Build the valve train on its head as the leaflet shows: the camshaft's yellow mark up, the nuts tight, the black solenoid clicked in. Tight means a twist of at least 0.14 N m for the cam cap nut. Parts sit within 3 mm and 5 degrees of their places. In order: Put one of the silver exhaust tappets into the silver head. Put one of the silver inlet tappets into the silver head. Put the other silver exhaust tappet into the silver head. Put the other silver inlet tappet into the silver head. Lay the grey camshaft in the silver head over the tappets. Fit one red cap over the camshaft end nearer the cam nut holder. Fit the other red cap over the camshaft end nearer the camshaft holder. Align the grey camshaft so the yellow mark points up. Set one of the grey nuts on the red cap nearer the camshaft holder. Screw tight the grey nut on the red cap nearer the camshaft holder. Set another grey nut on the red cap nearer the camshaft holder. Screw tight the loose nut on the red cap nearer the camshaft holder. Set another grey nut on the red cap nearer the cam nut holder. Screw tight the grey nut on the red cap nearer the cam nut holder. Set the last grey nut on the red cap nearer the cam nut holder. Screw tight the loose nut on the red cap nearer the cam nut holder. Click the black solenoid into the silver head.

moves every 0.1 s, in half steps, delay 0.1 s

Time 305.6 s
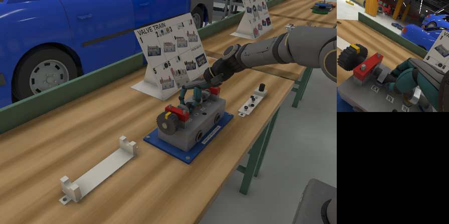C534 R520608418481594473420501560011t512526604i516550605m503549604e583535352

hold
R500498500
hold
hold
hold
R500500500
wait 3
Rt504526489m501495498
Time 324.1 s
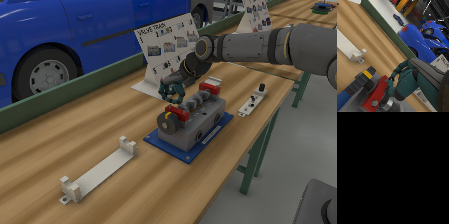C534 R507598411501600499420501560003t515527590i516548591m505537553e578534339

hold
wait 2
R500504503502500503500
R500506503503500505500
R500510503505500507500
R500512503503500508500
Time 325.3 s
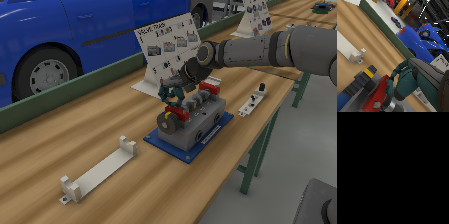C534 R506601411496600502420496560003t515527590i516548591m505537553e579534340

R498514501
hold
hold
hold
hold
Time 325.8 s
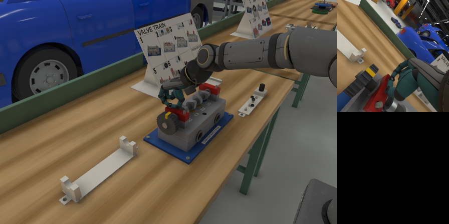C534 R506602411496600502420496560003t515526590i516547591m505537553e579534340

R500500503
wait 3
Rt501504498i500498499
Rt500501500i500499500
Rt500499500i500501500
Rt500498500i500502500
Rt500498500i500502500
Rt500497500i500503500
hold
R500500500
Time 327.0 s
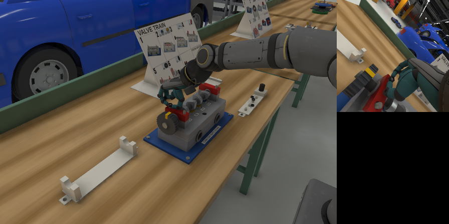C534 R506602411496600502420496560008t515523590i516550591m505537553e579534340

Rt499498500
R500502500
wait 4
R502498499498500497500
R502496499498500494500t500500501
R501494492498500494500
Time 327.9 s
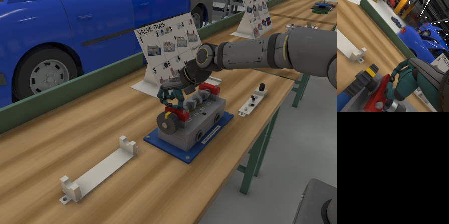C534 R506602411497600501420497560010t514521590i516551591m505537553e579534340

R504496478t500502500i499502500m500500502
R507498475t501503500m500500505
R509498491499500498500i499502501m500499506
R513500511
R522500524
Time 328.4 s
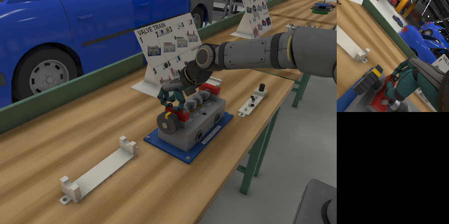C534 R507602408500600500420499560009t515524591i515555592m505536558e580533338

R519500530
R499500533i500498499
R481500528i500497498
R473500510i500499499m500500501
R475500489m500501502
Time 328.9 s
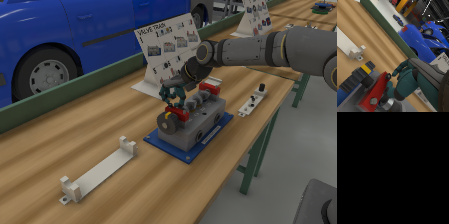C534 R507602413500600500420500560008t515524591i515554591m505536559e578535341

R476498477
R481500470t501502499i500501500
R501500460t503502499m500500501
R517500466t504503498
R527500493t502502499
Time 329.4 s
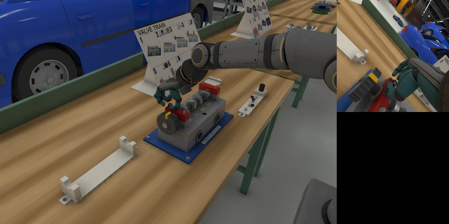C534 R504602408500600500420500560009t514524591i515554591m505537561e577535339

R527500517t500501500
R528502529
R523500533
R500500542i500497500
R473500534
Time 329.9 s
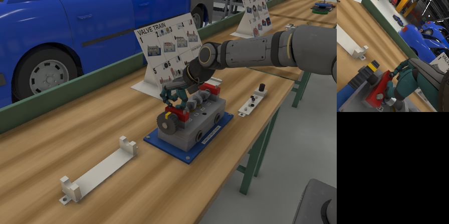C534 R509602411500600500420500560009t515525591i515556592m505537562e580533340

R465500510
R472500485
R471498474i500501500
R477500467
R499500461t505503499e512488472
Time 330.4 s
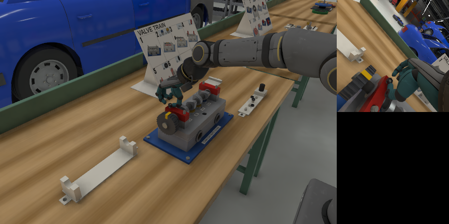C534 R505602412500600500420500560011t510522592i515554592m505537562e577536341

R519502462t507504498
R527502490t505504497
R529500516t501501499m500500501
R530500528t499500500
R523500533t498499501
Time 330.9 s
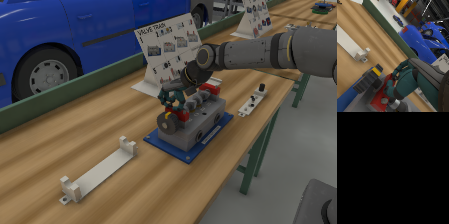C534 R507602408500600500420500560008t516526590i515556592m505537562e579534338

R499500540i500497500
R473500534
R467502509
R472500485
R471500474i500501500
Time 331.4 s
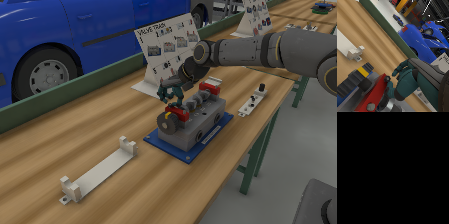C534 R506602414500600500420500560009t513524591i515554592m505537563e576536342

R475500469
R498500460t504503499
R518502460t507504498
R526502489t507504498
R529500516t502501499
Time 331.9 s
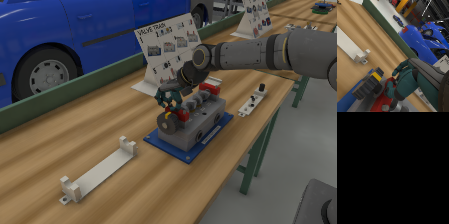C534 R505602407500600500420500560008t515525591i515555592m505537563e578534338

R531500527t499500500
R523500533t498499500
R500500542i499498499
R474500536i499496499
R468500510i500498499
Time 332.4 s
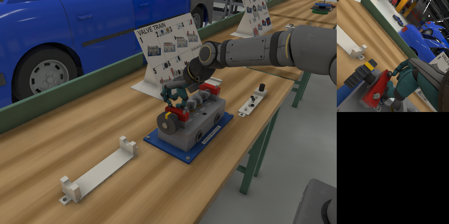C534 R509602413500600500420500560008t515525590i514555592m505537563e580534340

R472500485
R471500474i500501500
R475500469t502501500i500501500
R498500460e512488472
R518502460t507503499
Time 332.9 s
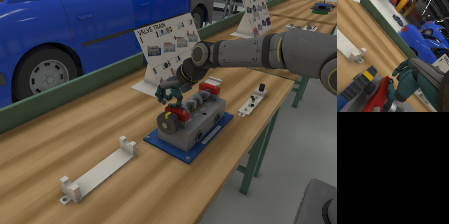C534 R505602411500600500420500560011t509522592i515555591m505537563e576536341

R525502487t506504498
R529500516t501501499
R530500528t499500500
R523500533
R500500542i500498500
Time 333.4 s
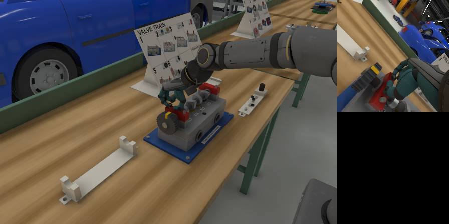C534 R508602410500600500420500560009t515525590i515557592m505537563e579534338

R474500536i500497500
R467500509
R472500485
R471498474
R474500474
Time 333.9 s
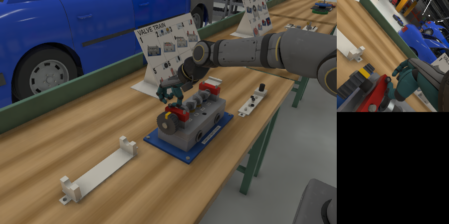C534 R505602413500600500420500560010t512523591i515554592m505537563e576536341

R494500485t504503499
R513500491t507504498
Rt508505498
R513500501t505505498
hold
